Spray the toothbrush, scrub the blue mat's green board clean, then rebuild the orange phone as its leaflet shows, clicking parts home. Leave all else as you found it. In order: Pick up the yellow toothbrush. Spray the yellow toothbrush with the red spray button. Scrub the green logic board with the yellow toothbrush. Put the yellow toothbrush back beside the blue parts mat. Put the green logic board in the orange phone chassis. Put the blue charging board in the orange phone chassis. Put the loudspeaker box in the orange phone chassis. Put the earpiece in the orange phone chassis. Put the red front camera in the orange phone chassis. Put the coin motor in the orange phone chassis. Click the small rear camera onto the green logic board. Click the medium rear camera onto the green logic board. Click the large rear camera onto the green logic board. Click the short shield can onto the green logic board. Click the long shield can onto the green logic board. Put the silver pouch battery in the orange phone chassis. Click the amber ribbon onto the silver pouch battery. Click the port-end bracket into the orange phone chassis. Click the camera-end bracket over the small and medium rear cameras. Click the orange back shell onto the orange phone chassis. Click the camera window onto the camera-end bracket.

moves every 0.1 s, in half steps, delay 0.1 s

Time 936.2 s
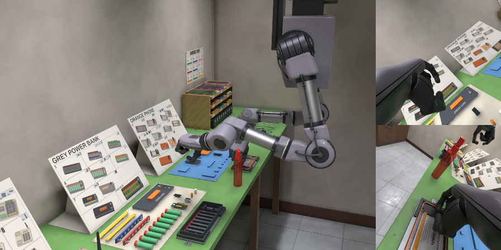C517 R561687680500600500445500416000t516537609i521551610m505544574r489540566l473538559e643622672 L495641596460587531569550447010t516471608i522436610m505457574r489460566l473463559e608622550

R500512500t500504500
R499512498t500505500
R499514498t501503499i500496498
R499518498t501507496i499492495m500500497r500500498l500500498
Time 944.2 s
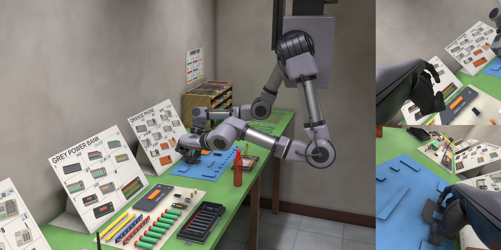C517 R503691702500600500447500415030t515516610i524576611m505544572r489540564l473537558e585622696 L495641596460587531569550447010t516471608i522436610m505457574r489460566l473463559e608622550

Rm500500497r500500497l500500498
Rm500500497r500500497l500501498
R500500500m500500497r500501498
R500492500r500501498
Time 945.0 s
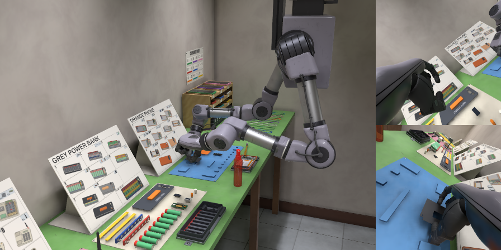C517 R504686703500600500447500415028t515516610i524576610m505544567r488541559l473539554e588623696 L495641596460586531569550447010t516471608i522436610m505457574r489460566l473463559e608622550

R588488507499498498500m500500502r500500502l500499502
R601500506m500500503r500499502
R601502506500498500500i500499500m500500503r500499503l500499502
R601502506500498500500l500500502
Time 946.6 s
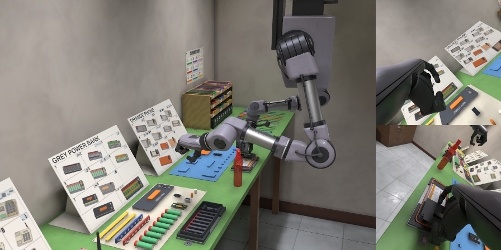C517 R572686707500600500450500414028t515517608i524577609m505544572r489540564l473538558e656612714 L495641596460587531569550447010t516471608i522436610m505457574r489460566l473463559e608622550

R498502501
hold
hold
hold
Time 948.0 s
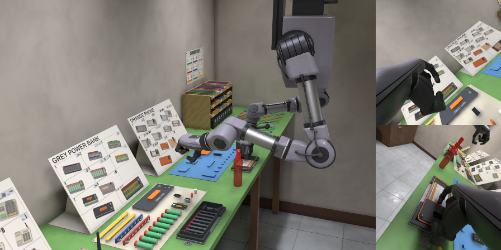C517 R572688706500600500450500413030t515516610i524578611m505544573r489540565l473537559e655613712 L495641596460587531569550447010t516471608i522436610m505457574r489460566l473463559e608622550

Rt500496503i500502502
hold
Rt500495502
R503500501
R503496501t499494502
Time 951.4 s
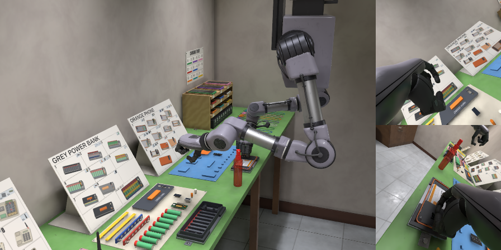C517 R572686706500600500450500413000t516537609i521550610m505544574r489540566l473537559e656613712 L495641596460587531569550447010t516471608i522436610m505457574r489460566l473463559e608622550

Rt500505499
R499500498t500501499i500498498m500500499
R498502496t500502498i500497497m500500497r500500498l500500498
R498502496r500500497l500500497
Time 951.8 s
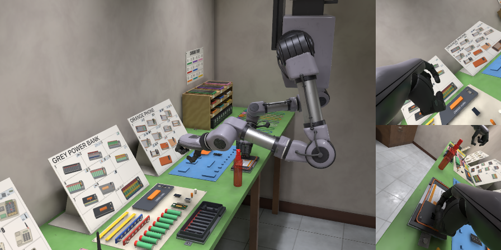C517 R572687706500600500450500413000t515540609i521551610m505544574r489540566l473537559e656613712 L495641596460587531569550447010t516471608i522436610m505457574r489460566l473463559e608622550

R498500496i500497499m500500497r500500497
R498500496m500500497r500500497l500501498
Rr500501498
R499502498m500500498l500501499
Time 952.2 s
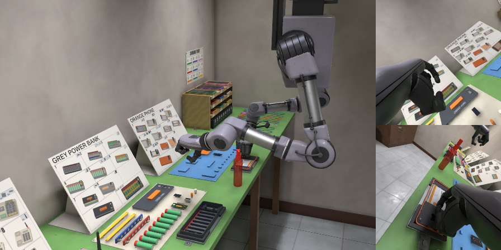C517 R571687705500600500451500413000t515540608i521550609m505544570r489540562l473538556e655613711 L495641596460587531569550447010t516471608i522436610m505457574r489460566l473463559e608622550

R501500497l500500499
R500500496l500500499
hold
R499502498
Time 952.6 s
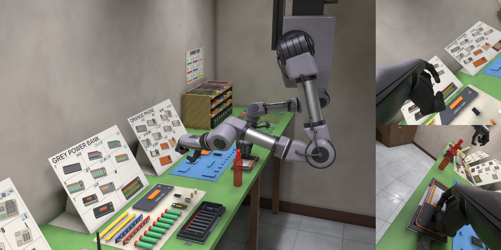C517 R571687705500600500450500413000t515540608i521549610m505544568r488541561l473538555e655614710 L495641596460587531569550447010t516471608i522436610m505457574r489460566l473463559e608622550

R499502498
R498500496
Rt501502499i500498498
hold
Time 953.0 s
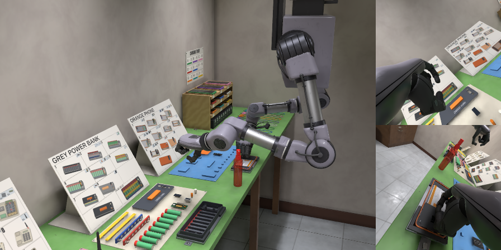C517 R571687704500600500451500413000t515540608i521549610m505544568r488541561l473538555e655614709 L495641596460587531569550447010t516471608i522436610m505457574r489460566l473463559e608622550

hold
R500504500
R500508500t500501499
R500512500i500499499
R500512500
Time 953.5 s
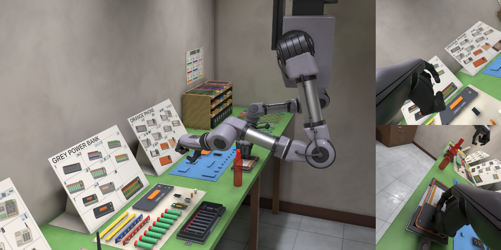C517 R571688704500600500451500413000t515539608i521550609m505544568r488541561l473538555e655614709 L495641596460587531569550447010t516471608i522436610m505457574r489460566l473463559e608622550

R500512500
R500514500t501504499i500497499
R502516499t501509497i499492496r500500499
R502518499t502513495i499488493m500500498r500501498l500501498
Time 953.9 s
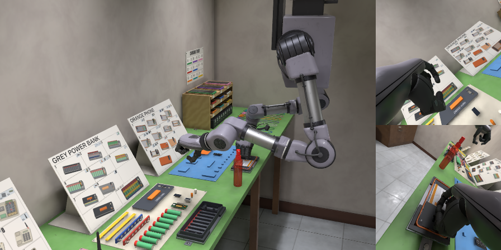C517 R571689704500600500450500413000t515539606i521550608m505544568r488541561l473538555e654615708 L495641596460586531569550447010t516471608i522436610m505457574r489460566l473463559e608622550

Ri499489494m500500497r500501497
R503518501m500500497l500501498
Rm500500497r500501497l500501498
Rm500501498
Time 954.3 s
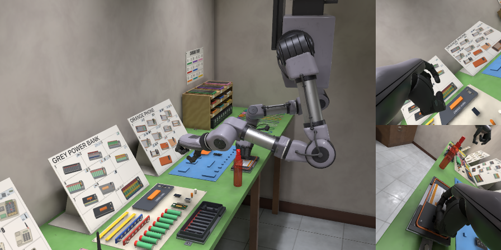C517 R571690704500600500450499413000t515540606i521548607m505544566r488542558l472539553e654615707 L495641596460586531569550447010t516471608i522436610m505457574r489460566l473463559e608622550

Rm500501498
R503506501t502509497i499492496m500501500r500499500
R503488501t501500500i500503500m500499504r500498504l500499503
R491468515t501488503i502515502m500500506r500499505l500499504
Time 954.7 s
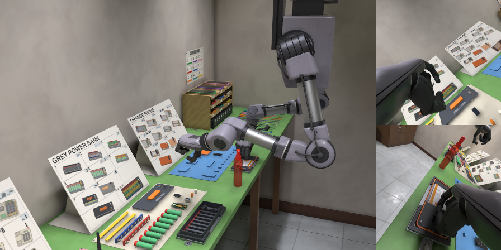C517 R571690704500600500450500413000t515541606i521548607m505545563r488543556l472540551e654615708 L495641596460586531569550447010t516471608i522436610m505457574r489460566l473463559e608622550

R473452538t501484502i502519502m500498508r500498507l501497506
R456458563500502500500m500500507r500499507l500498506
R446478576m500500505
R443492582
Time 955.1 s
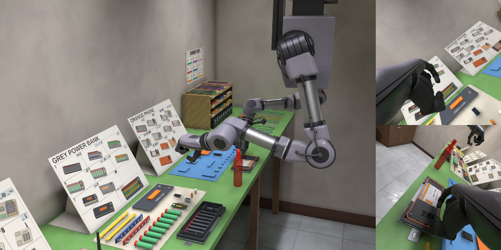C517 R566682711500600500450500413013t516527608i523566610m505543572r489540564l473537558e652612719 L495641596460586531569550447010t516471608i522436610m505457574r489460566l473463559e608622550

R439496584500502500500
R439496584
R439498584
R440498586
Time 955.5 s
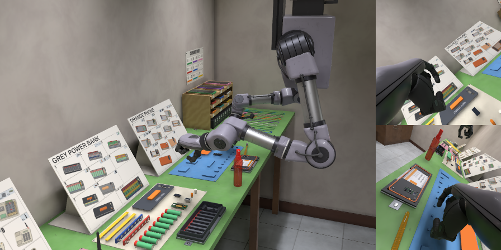C517 R553681729500600500449500414016t515525608i523568610m505544574r489540566l473537560e638611731 L495641596460586531569550447010t516471608i522436610m505457574r489460566l473463559e608622550

R441496583500502500500
R441496583
R440496586502502499500
R442498581
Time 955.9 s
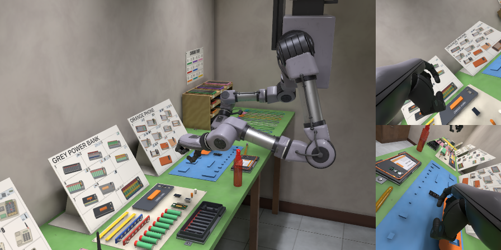C517 R540680747500600499448499414016t515525608i523568610m505544574r489540566l473537560e620611737 L495641596460587531569550447010t516471608i522436610m505457574r489460566l473463559e608622550

R446502575503502501500
R457508556
R474514536
R488518518
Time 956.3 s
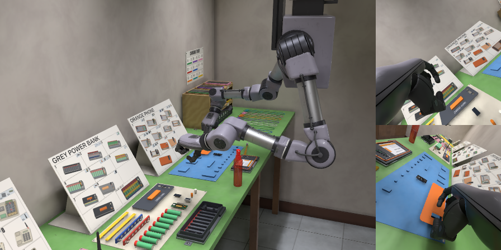C517 R529680763500600499447499415016t515525608i523568610m505544574r489540566l473537560e600608739 L495641596460586531569550447010t516471608i522436610m505457574r489460566l473463559e608622550

R496516506
hold
R500504500
hold
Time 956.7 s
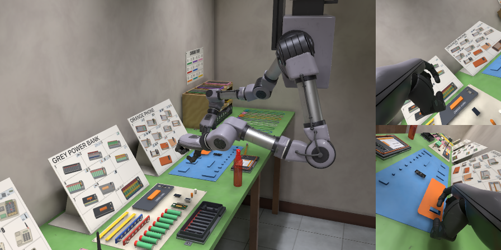C517 R528683765500600500447500415016t515525608i523568610m505544574r489540566l473537560e594607738 L495641596460587531569550447010t516471608i522436610m505457574r489460566l473463559e608622550

hold
hold
R502518499
R502534499
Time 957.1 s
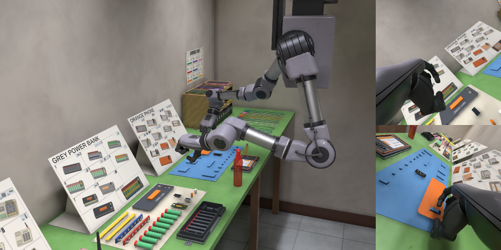C517 R528684765500600500447500415016t515525608i523568610m505544574r489540566l473537560e594607738 L495641596460587531569550447010t516471608i522436610m505457574r489460566l473463559e608622550

R501536497
R500528500
R503516501
R500508500
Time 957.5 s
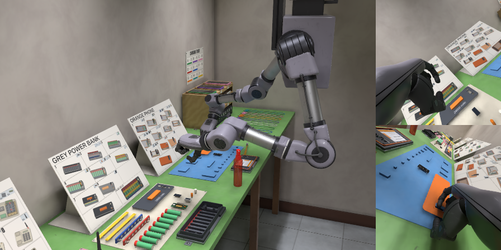C517 R528690765500600500447500415016t515525608i523568610m505544574r489540566l473537560e588606736 L495641596460587531569550447010t516471608i522436610m505457574r489460566l473463559e608622550

hold
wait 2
Rt500504500i500497501
Rt500505500i500496501
R500502500i500495500
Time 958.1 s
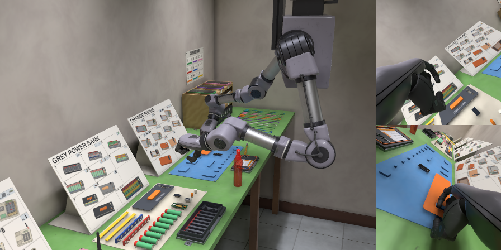C517 R528691765500600500447500415016t515525608i523567609m505544574r489540566l473537560e588606736 L495641596460587531569550447010t516471608i522436610m505457574r489460566l473463559e608622550

Ri500495500
Rt500501500i500495500
Rt500502500i500495500
Rt500503500i500495500
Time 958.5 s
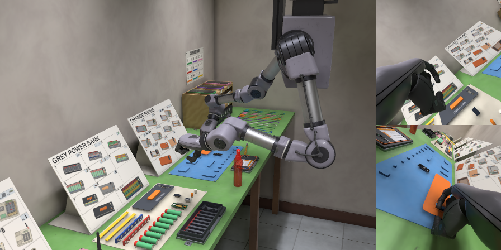C517 R528691765500600500447500415008t516530609i522562609m505544574r489540566l473537560e587606736 L495641596460587531569550447010t516471608i522436610m505457574r489460566l473463559e608622550

Rt500503500i500495500
Rt500499500i500499500
Rt501502498i500498498m500500499r500500499l500500499
Rt501504498i500497498m500500497r500500497l500500498
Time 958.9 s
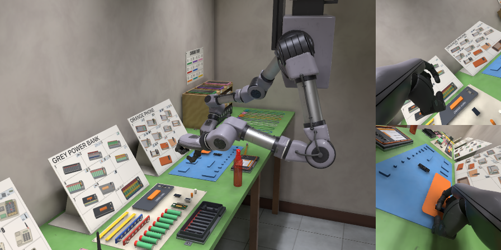C517 R528691765500600500447500415005t515531609i522558610m505544574r489540566l473537560e587606736 L495641596460587531569550447010t516471608i522436610m505457574r489460566l473463559e608622550

Rt501505498i500496498l500500497
Rm500500497r500500497
Rm500500497r500500497l500500498
Rm500500497l500501498
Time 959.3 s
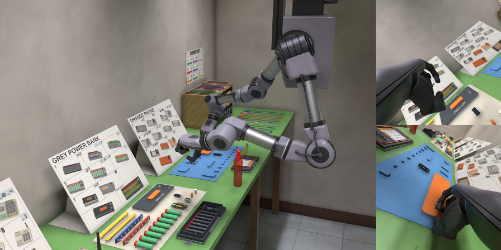C517 R528691765500600500447500415005t515531608i522558609m505544571r489540563l473537557e587606736 L495641596460587531569550447010t516471608i522436610m505457574r489460566l473463559e608622550

Rm500500497r500501498
hold
R500496500
R500484500
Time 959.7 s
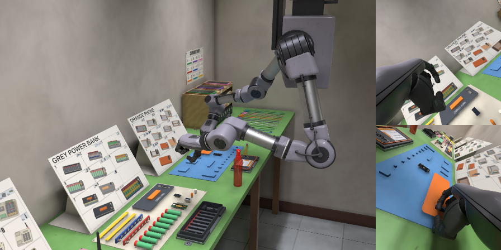C517 R528691765500600500447500415004t515532608i522558609m505544568r488541560l473538555e587606736 L495641596460587531569550447010t516471608i522436610m505457574r489460566l473463559e608622550

R505468496
R514450487
R531454466
R550474441
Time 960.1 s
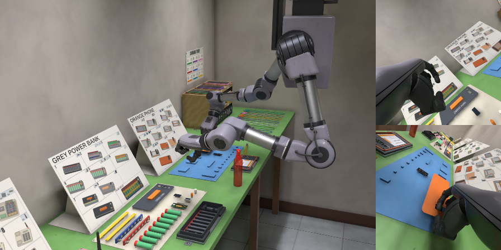C517 R529685764500600501447501415004t515532608i522558610m505544567r488541560l473538555e596608737 L495641596460587531569550447010t516471608i522436610m505457574r489460566l473463559e608622550

R563494424
R569500419
R570500421
R568502422
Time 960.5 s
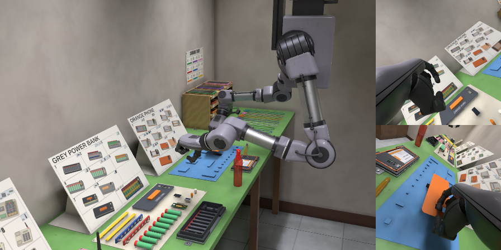C517 R541681749500600501447501415004t515532608i522558610m505544567r488541560l473538555e621611737 L495641596461587531569550447010t516471608i522436610m505457574r489460566l473463559e608622550

R567502420
R566502422
R568502422
R570502421
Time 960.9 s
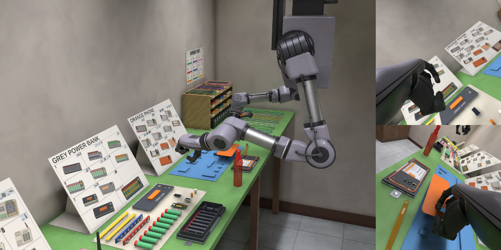C517 R555681733500600501447501415004t515532608i522558610m505544567r488541560l473538555e640608734 L495641596461587531569550447010t516471608i522436610m505457574r489460566l473463559e608622550

R564502423
R561504429
R545510445
R528516465497500499500
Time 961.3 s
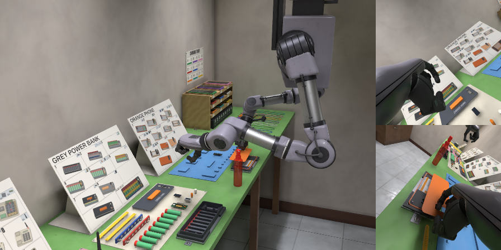C517 R569682716500600501447500415004t515532608i522558610m505544567r488541560l473538555e655606726 L495641596461587531569550447010t516471608i522436610m505457574r489460566l473463559e608622550

R512516484
R505512496
R502508499
hold
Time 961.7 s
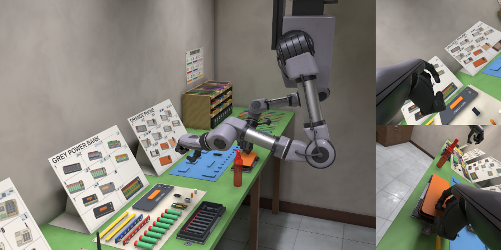C517 R574685711500600500447500415004t515532608i522558610m505544567r488541560l473538555e658607720 L495641596460587531569550447010t516471608i522436610m505457574r489460566l473463559e608622550

hold
hold
R501508502497504499500
R502514504497508497500
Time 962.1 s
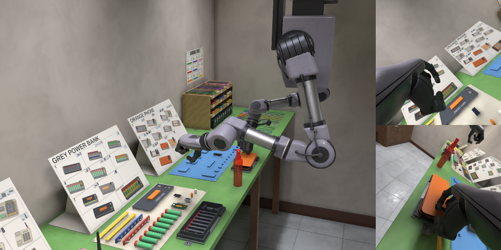C517 R574685711500600499447500415004t515532608i522558610m505544567r488541560l473538555e658608720 L495641596460587531569550447010t516471608i522436610m505457574r489460566l473463559e608622550

R501516502497506497500
R500512500497504499500
R500510500
Rt501504499i500495497l500501499
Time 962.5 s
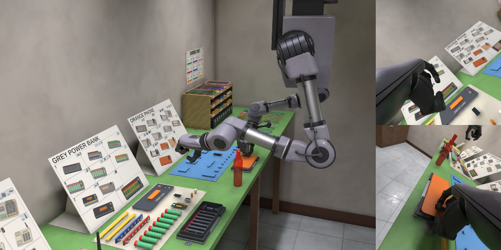C517 R574688711502600497443498418004t515532608i522558610m505544567r488541560l473538555e657609719 L495641596460587531569550447010t516471608i522436610m505457574r489460566l473463559e608622550

R501502502
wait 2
Rt501502500i500497499
Rt500499500i500499500
Ri500501500
hold
Rt500498500i500502500
Rt500498500i500502500
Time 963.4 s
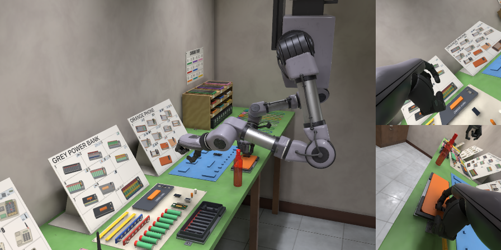C517 R574689712502600497443499418006t515531608i522559610m505544567r488541560l473539554e657609719 L495641596460587531569550447010t516471608i522436610m505457574r489460566l473463559e608622550

Rt500497500i500504500
Rt500498500i500504500
Ri500504501
Ri500503501
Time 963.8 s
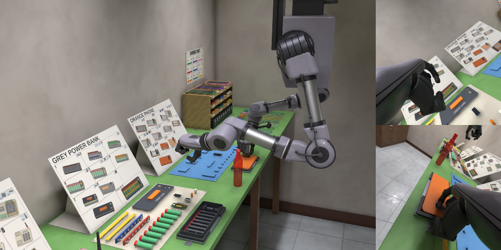C517 R574689712502600497443499418010t515528608i522563609m505544567r488541560l473539554e657609719 L495641596460587531569550447010t516471608i522436610m505457574r489460566l473463559e608622550

Rm500500502r500499502l500499502
Rm500500503r500499503l500499503
hold
Rl500500501
R500498500i500500499
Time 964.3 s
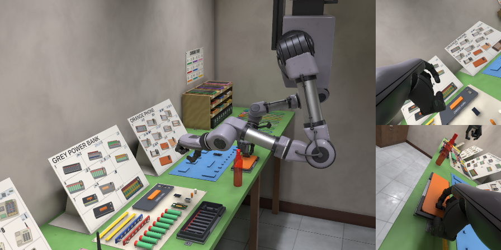C517 R574689712502600497443498418011t515528608i522565610m505544570r489540562l473538556e657609719 L495641596460587531569550447010t516471608i522436610m505457574r489460566l473463559e608622550

R500496500
R500492500i500499500m500500502r500500501l500500501
R500490500t500501500m500500503r500500502
R500492500l500499502
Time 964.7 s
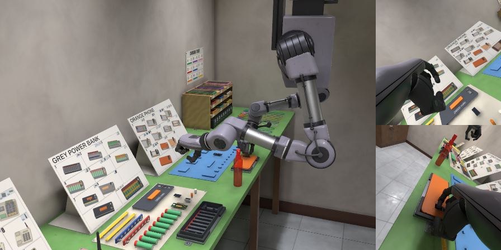C517 R574688712502600497443499418011t515528608i522564609m505544571r489540564l473538557e657608720 L495641596460587531569550447010t516471608i522436610m505457574r489460566l473463559e608622550

Rm500500502r500500502
hold
hold
R499486498t500503500i500496500
R496474491t500504500i499495500
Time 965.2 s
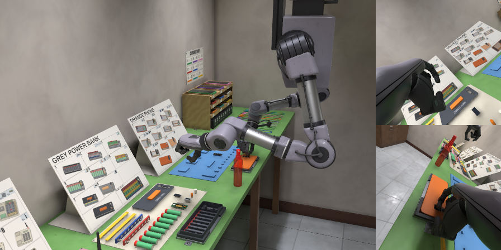C517 R574687712502600497443499418010t515529608i522564610m505544574r489540566l473537559e657608720 L495641596460587531569550447010t516471608i522436610m505457574r489460566l473463559e608622550

R487476471t500504500i499495500
R478486446503500501500t500503500i499495500
R472498432t500502500i499495500
R473508433503500503500t500503500i499495500
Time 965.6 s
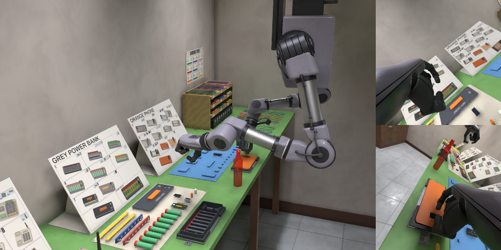C517 R571683706501600498443499418003t515533608i522558610m505544574r489540566l473537559e658611714 L495641596460586531569550447010t516471608i522436610m505457574r489460566l473463559e608622550

R479514448t500503500i499495500
R486516464t500504500i500495500
R493516484502500499500t500504500
R498512495t500504500
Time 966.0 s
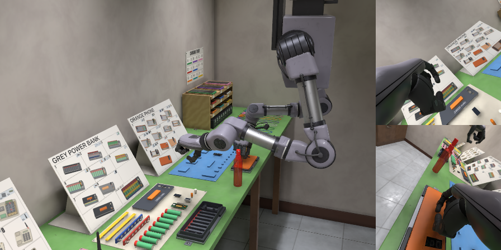C517 R567685695500600499443499418000t515536608i521552610m505544574r489540566l473537559e653618695 L495641596460587531569550447010t516471608i522436610m505457574r489460566l473463559e608622550

R500514500t500504500
R500514500t500505499
R498516501t501503498i500496497
R500516500i500497497m500500497r500500497l500501498
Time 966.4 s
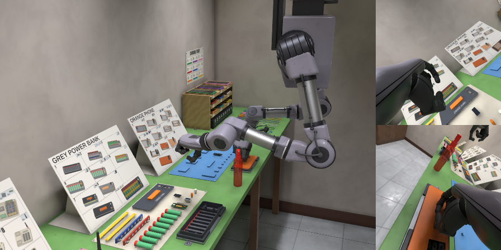C517 R567688694500600500443500418000t515540609i521551611m505544574r489540566l473537559e652619693 L495641596460587531569550447010t516471608i522436610m505457574r489460566l473463559e608622550

R501516502t501506497i499493496l500500498
R503518501t502511495i499489494m500500497r500500497l500500497
Rt502513494i499488493m500500497r500500497
Rt502512495m500500497l500500498
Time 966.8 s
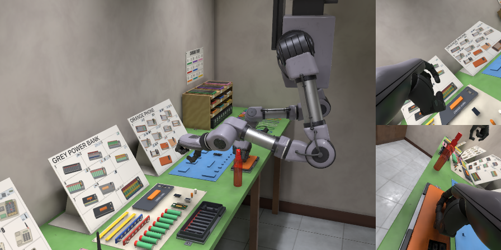C517 R566689694500600500443500418000t515540606i521549607m505544571r489540563l473538557e651619692 L495641596460586531569550447010t516471608i522436610m505457574r489460566l473463559e608622550

Rm500500497r500500497l500500498
Rm500500497r500501497l500500498
R503512501i499490494
R503494501t502506498i500496497m500500501r500500501l500500501
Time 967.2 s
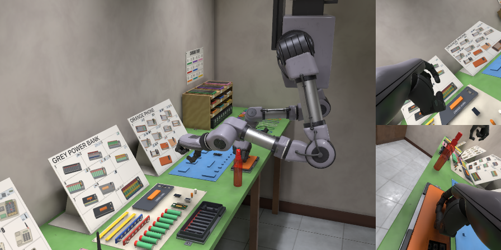C517 R566689694500600500443500418000t515540606i521548607m505544567r488541559l473538554e651619692 L495641596460586531569550447010t516471608i522436610m505457574r489460566l473463559e608622550

R498474505t501495501i501508501m500499505r500499505l500500504
R476460524500498500500t500487503i501516502m500500506r500499506l500500505
R449460547t500486503i501516502m500500506r500499506l500500504
R429474567500496500500t500490501r500500503
